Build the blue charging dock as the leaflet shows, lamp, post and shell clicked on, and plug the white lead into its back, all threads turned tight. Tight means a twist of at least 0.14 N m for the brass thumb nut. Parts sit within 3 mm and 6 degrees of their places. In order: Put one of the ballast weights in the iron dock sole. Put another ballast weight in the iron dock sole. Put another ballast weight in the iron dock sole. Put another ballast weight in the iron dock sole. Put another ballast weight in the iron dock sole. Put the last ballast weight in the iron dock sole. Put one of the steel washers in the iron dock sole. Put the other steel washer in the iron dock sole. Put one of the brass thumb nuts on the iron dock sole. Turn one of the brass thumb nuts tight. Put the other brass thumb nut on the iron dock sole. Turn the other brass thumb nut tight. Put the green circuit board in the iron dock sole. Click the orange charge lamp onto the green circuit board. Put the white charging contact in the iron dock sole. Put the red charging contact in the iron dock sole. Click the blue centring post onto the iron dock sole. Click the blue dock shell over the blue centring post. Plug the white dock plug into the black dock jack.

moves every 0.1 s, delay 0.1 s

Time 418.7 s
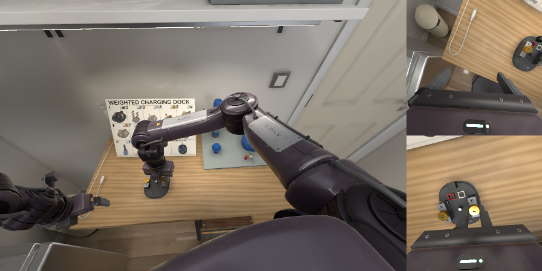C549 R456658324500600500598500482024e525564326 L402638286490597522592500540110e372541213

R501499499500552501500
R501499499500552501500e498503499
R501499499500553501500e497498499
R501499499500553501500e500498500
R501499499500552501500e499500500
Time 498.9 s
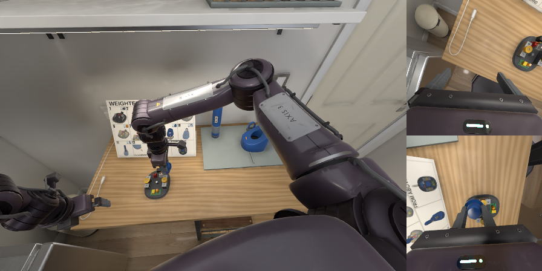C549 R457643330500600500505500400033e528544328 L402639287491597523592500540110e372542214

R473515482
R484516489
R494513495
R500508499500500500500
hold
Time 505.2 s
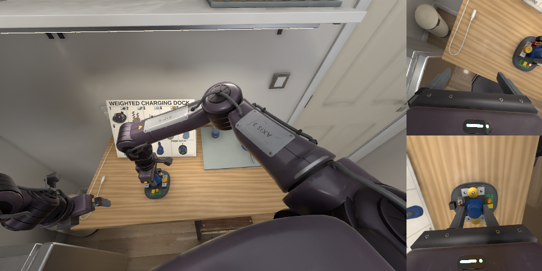C549 R446657324500600500505500400041e513555322 L402639287490597522592500540110e372541214

R504477500e503485503
R513472504501497500500e513480507
R524473508501493500500e522480510
R536476514500489500500e532479512
R544480518499486500500
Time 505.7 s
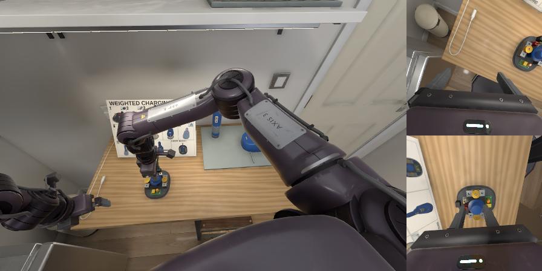C549 R451646326500600501511501401041e520547325 L402639287491597523592500540110e373541214

R548485519499485500500
R548487519500484500503
R549489519500484499500
R549490519500485499505e539486500
R549492519500485500500
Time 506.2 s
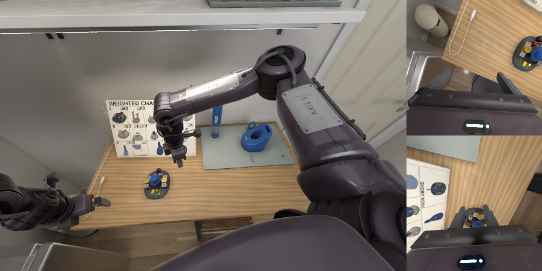C549 R476637337499600501539501408041e544538330 L402639286490597522592500540110e372541213

R549493519500485500508
R550494519500485499500
R550495520500484499503
R549494520500484500500e533494490
R548493519500485500503e532497489
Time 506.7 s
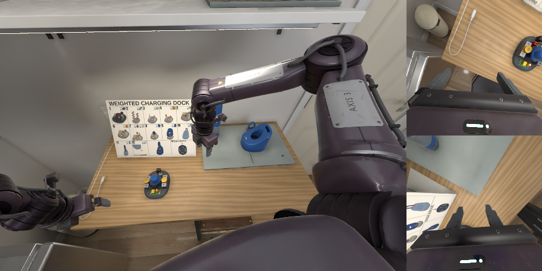C549 R503634348500600501564501423052e568533327 L402639287491597523592500540110e372542213

R548491520500485500500
R548491520500485500503
R548490520500485499500
R548490519500485499500e524507488
R548491520500485500500
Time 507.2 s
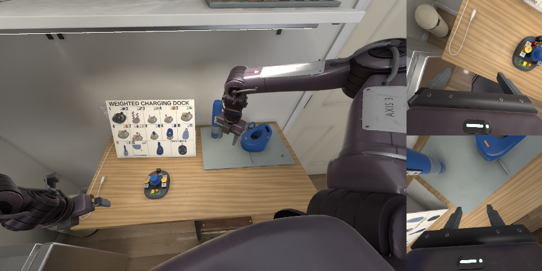C549 R529630359499600500584500445058e586533319 L402639287490597522592500540110e372542214

R548493520500484500503
R548494520501484499500
R548496520501484499500
R548499520500484500500
R547502520500484500500
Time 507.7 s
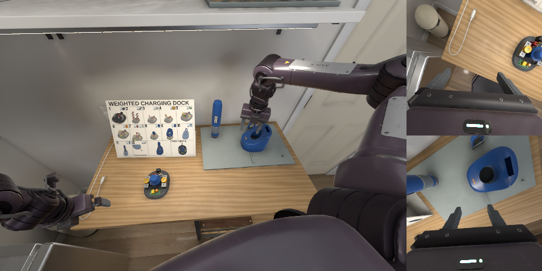C549 R556626371499600500596501472061e596536312 L402639287490597522592500540110e371542214

R547506519501484499500
R545509518501485499500e499512504
R535513514500489499500
R523516508500493499500
R510512504501496500500
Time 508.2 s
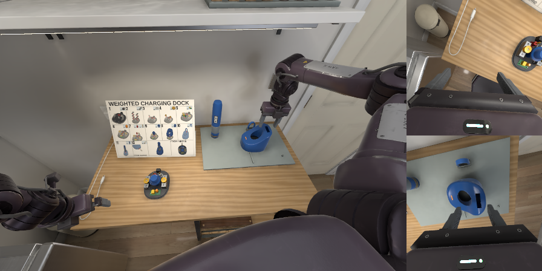C549 R580631382500600499600500499061e597541313 L402639287490597522592500540110e371542214

R501507500e498508503
hold
hold
hold
hold
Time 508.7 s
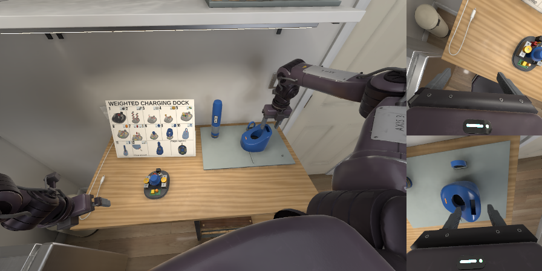C549 R583635383500600500600500503061e597543313 L402639287490597522592500540110e371541214

hold
hold
R499499497
R497499497
hold
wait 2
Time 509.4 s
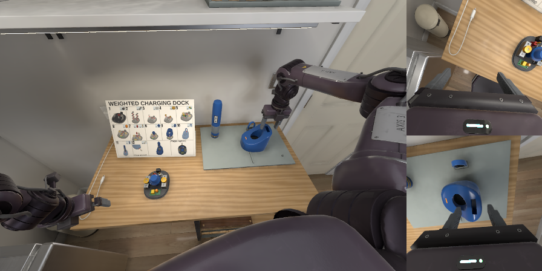C549 R582635383500600500600500503061e597543313 L402639287490597522592500540110e371541214

R500506499
R500515499500500499500
R500523500
R499527499500500500500e494515507
R499521498e495514505
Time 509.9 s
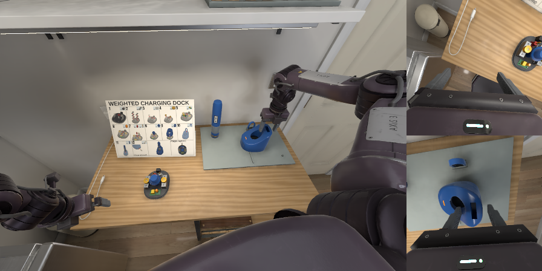C549 R582641383500600500600500503061e596545315 L402639287490597522592500540110e371541214

R501512498e497509503
R500504499
hold
hold
R499499498500500500460
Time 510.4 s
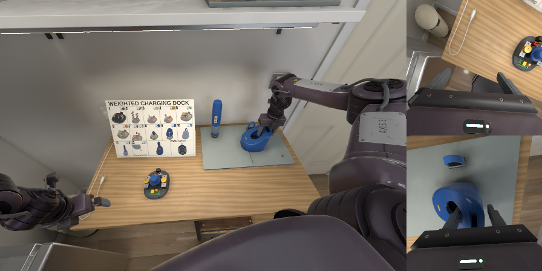C549 R582648383500600500600500503061e595549315 L402639287490597522592500540110e371541213

R499499498500500500460
R500499498500500500460
hold
R500498499500500500460
R500498499500500500490
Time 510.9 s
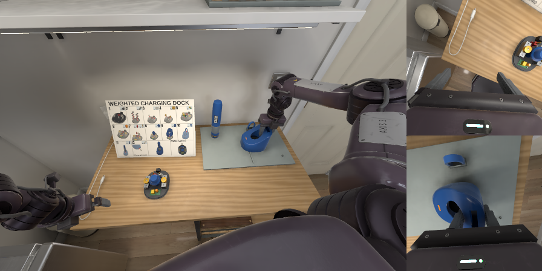C549 R582648383500600500600500503043e595549315 L402639287490597522592500540110e371541213

R499499498500500500490
R499499498500500500490
hold
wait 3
R500494498
R498488498
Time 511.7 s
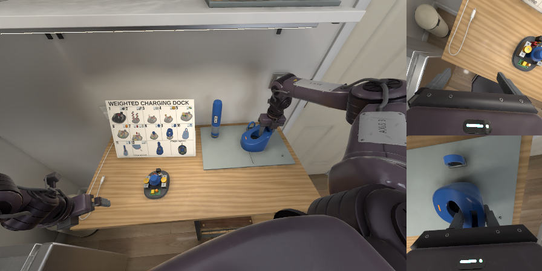C549 R582648383500600499600500503043e595549316 L402639287490597522592500540110e371541213

R489479495501496500500
R477473490500492500500
R465474485500489500500
R457479483500486500500
R454484482500485500500
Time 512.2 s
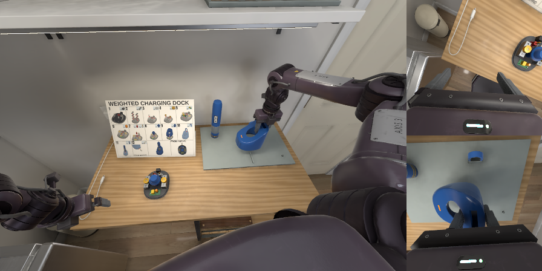C549 R570637379500600500599500516043e597546313 L402639286490597522592500540110e371541213

R453487482499485500500
R452489482499484500500e486492510
R452492481500484500500e482491512
R452494481500484501500e481492512
R453495481500484501500
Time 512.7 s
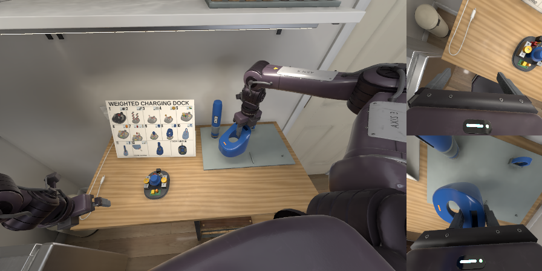C549 R544632369501600500589499545043e593542316 L402639287490597522592500540110e372541214

R452495481500485500500
R452496481500485500500
R452495481500484500500e468486513
R453494481500484501500e464484512
R453492482500484500500
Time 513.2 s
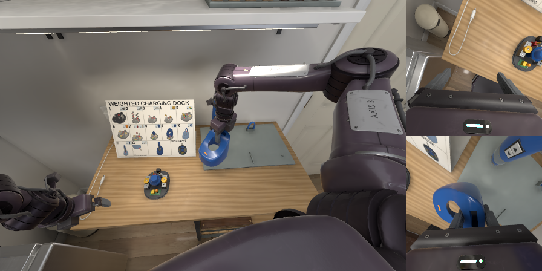C549 R517629359501600501571499570043e579538323 L402639286490597522592500540110e372542213

R453491482499484500500
R454490482500484501500
R454490482500484501500
R454490482500484500500
R453491483500484500500e455493501
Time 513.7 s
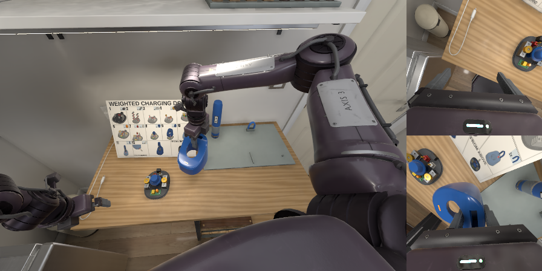C549 R491625350501600500546499589043e560533328 L402639286490597522592500540110e372542214

R453494483500484501500e455493498
R453496483500484501500e454497496
R453499483500484500500
R453502484500484500500
R453504484500484501500
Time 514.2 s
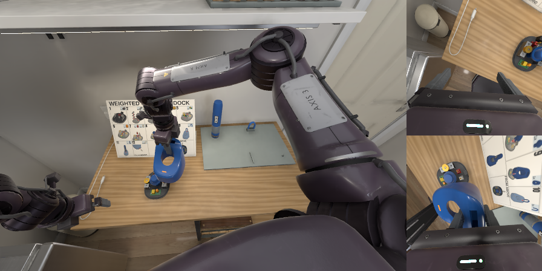C549 R464623341501600500517500599043e536530327 L402639286490597522592500540110e372541214

R456507485500485501500
R467512488500488501500
R480514492500492501500
R492512497
R500507499
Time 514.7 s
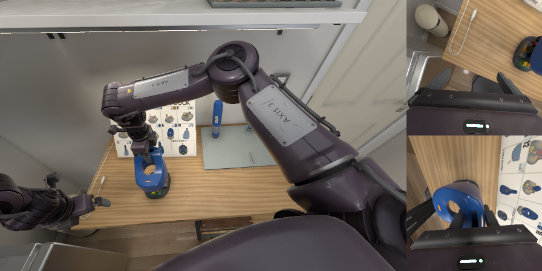C549 R446629335501600500494500600043e516535321 L402639287491597523592500540110e373541214

R502502499500500500500
R502500499
hold
hold
hold
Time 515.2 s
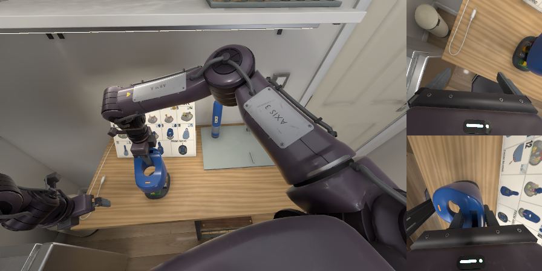C549 R445631335501600500494500600043e514536320 L402639286491597522592500540110e372541214

hold
R503499500
R505499500
hold
hold
hold
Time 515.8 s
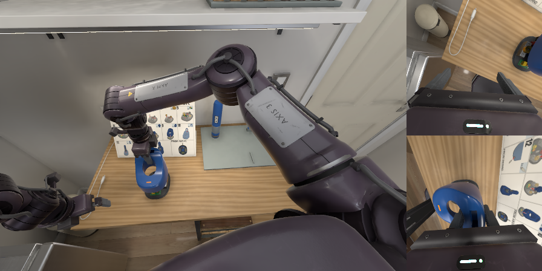C549 R446631335501600500494500600043e515536321 L402639287490597522592500540110e372541214

R501502499
R501505499
R501508499
R501510499
R502513499
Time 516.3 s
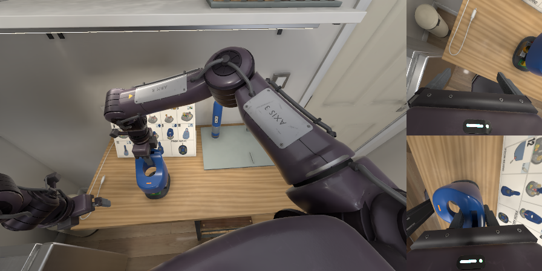C549 R446633335501600500494500600043e514537321 L402639287491597523592500540110e372541214

R502516499500500501500
R502517500
R502515500
R502510499
R502504499
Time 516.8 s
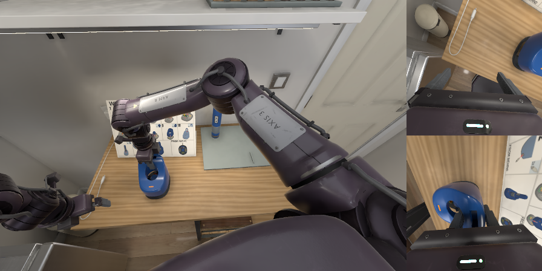C549 R446642335500600500494500600043e513542321 L402639287490597522592500540110e372541214

hold
hold
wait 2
R501500499
R501502499
R502504499
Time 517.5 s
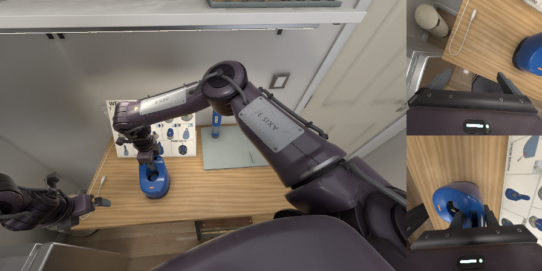C549 R446643335500600500494500600043e513543321 L402639287490597523592500540110e372541214

R502504499
R502504499
R502504499
R502505499
R502505499
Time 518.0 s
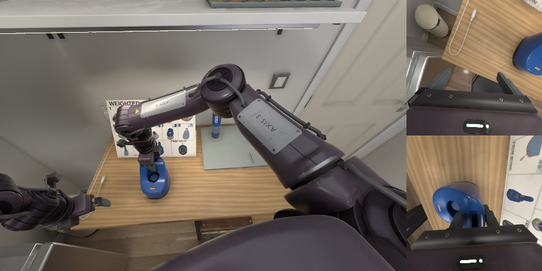C549 R446646335500600500494500600043e513545321 L402639287490597522592500540110e372541214

R502503499
hold
hold
R502501499
R502503499
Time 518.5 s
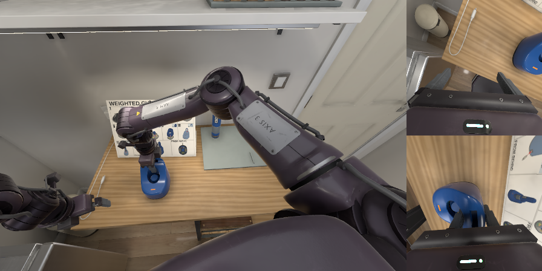C549 R446648335500600500494500600043e512546321 L402639287490597522592500540110e372541214

R502505498
R502506498501499499500
R502509498
R503512497501500500500
R503512497
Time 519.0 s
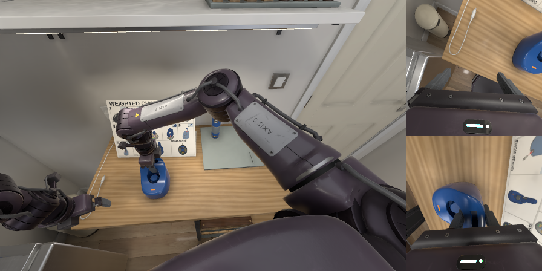C549 R445649336500600501494499600043e511547321 L402639287490597523592500540110e372542214

R503512497
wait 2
R502507498
R502502499
R502500499
R502498499
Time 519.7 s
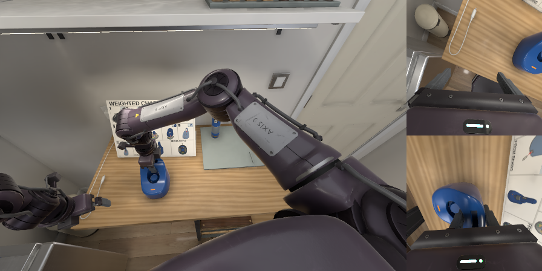C549 R445649336500600502494498600042e511547321 L402639287490597522592500540110e372541215

R502497499
hold
hold
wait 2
R501498497500497500500
R499499494500493500500
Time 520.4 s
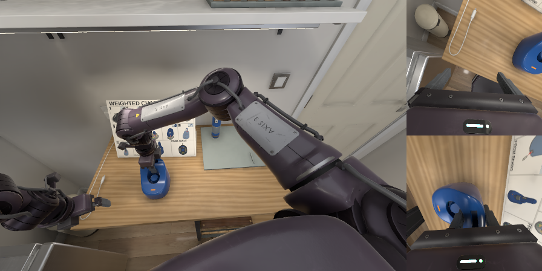C549 R445649335500600502494498600042e512547321 L402639286490597523592500540110e373541214

R499499491500490500500
R499499489500488500500
R500499487500487499500
R500499487500486499500
R500499487499486499500
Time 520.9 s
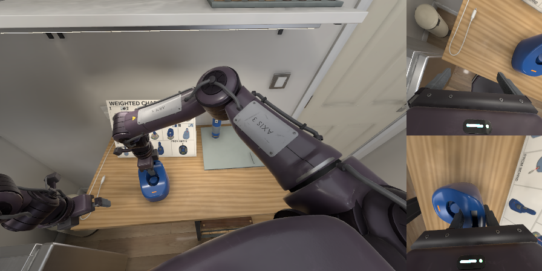C549 R443649332500600502477498597042e510545319 L403639286491597522592500540110e373541213

R499499487500487499500
R500499488500488499500
R501499489499490500500
R502499492499493500500
R502499494500495500500
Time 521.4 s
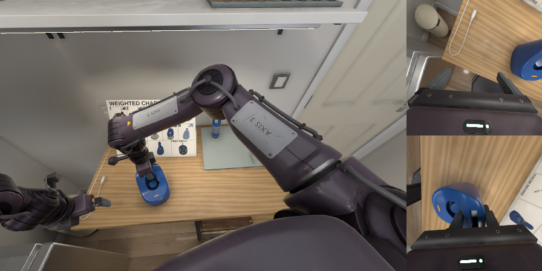C549 R441649327499600502456498590042e509544318 L403639286491597522592500540110e373541214

R503499495
hold
hold
R503499498
R502499499500500500512
hold
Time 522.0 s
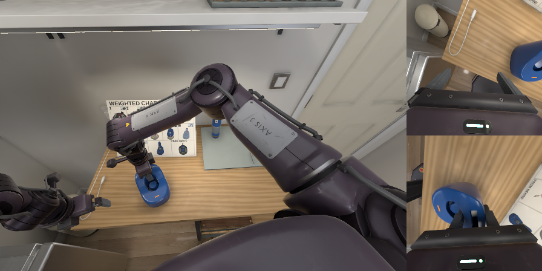C549 R441649326499600502453498588042e508543317 L403639286491597522592500540110e373541214

hold
hold
hold
hold
hold
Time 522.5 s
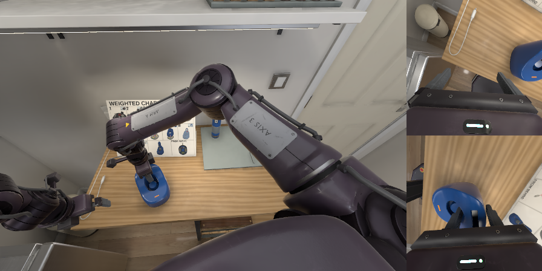C549 R441649326499600502453498588054e507543318 L402639287490597523592500540110e373541214

hold
hold
hold
R501500499
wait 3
R501487499
R501474499
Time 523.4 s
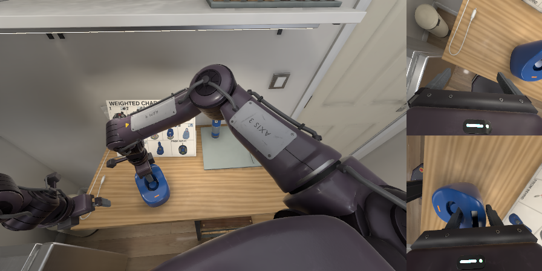C549 R441649326499600502453498588054e507544317 L402639287490597523592500540110e372541214

R502470500
R504471500
R513472506500505500500
R525474514499510501500
R535481520498514503500
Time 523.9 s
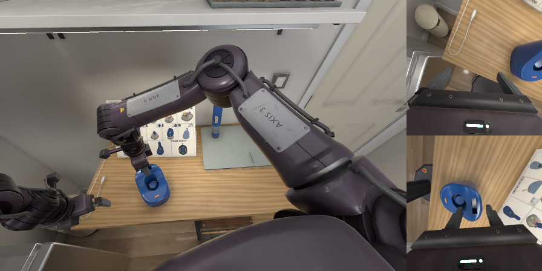C549 R443635327499600503455497589054e512534319 L402639287491597523592500540110e373541214

R542487524499517503500
R544492525499518503500e542495513
R543495524499518503500
R542496524499518502500
R542498525499519503500
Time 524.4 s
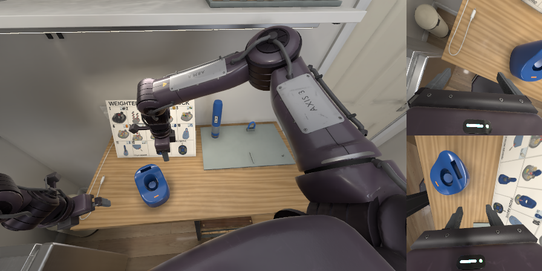C549 R463628340494600501485498599054e536530327 L402639286490597522592500540110e372541213

R543501526500519503500
R544503525500518503500
R544503525500518503500
R544504526501518503503
R544504526501518503500
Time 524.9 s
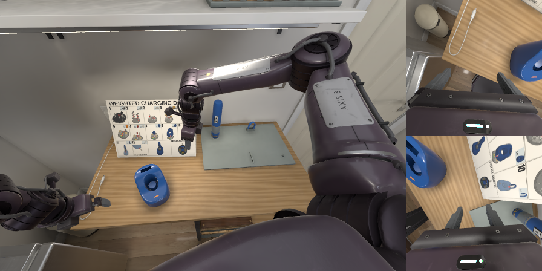C549 R487628355489599504521499598054e561533328 L402639286491597523592500540110e372541213

R543504526501518503500e532505493
R543502526502518503500e528505492
R543501527502518503500e527506491
R544500527502518503500e526507490
R544499526502518503500e523506490
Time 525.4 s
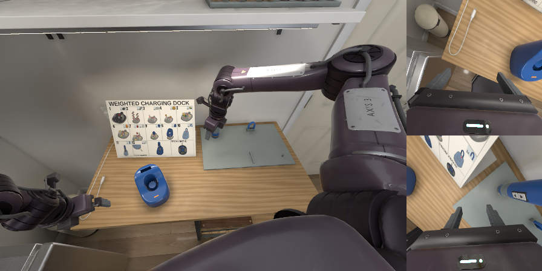C549 R510631370485598511554499584057e580537323 L402639286490597522592500540110e372542214

R544499526502518503500
R544499527503518502500
R544500527503518502500
R543502526503518502500
R542504526503518501500
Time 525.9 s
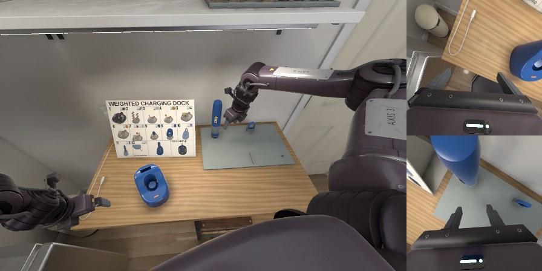C549 R535631385485597520580500561057e592541317 L402639287490597522592500540110e372542214

R542507527503518501500
R542509527503518502500
R542512526503519501500
R542515526503519501500
R540518525504517501500
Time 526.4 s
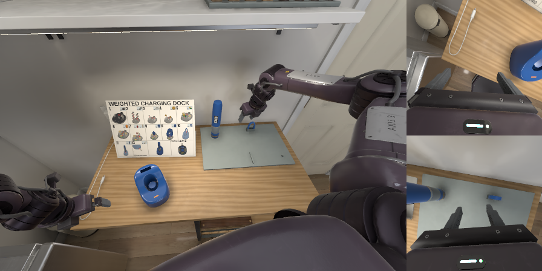C549 R558636401491595529596500529057e594545316 L402639287490597522592500540110e371542214

R531520519503513500500
R519519511502509500500
R508513504
R502507500
hold
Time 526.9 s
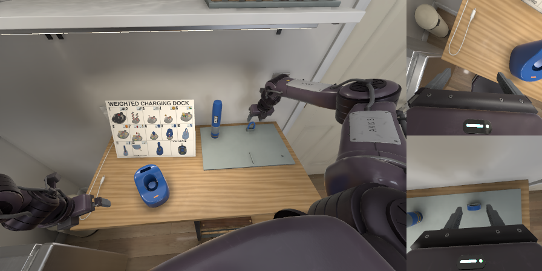C549 R573646410497594534600501508057e591551318 L402639286490597522592500540110e371542213

R499500498
hold
hold
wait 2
R499498498
R498497497
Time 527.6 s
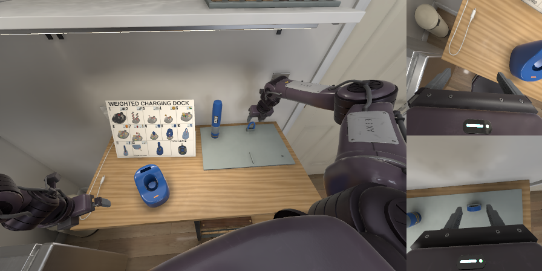C549 R573647410497594534600500508057e591552319 L402639286490597522592500540110e371542213

hold
hold
hold
R500506498500501499500
R501513498
R501520498
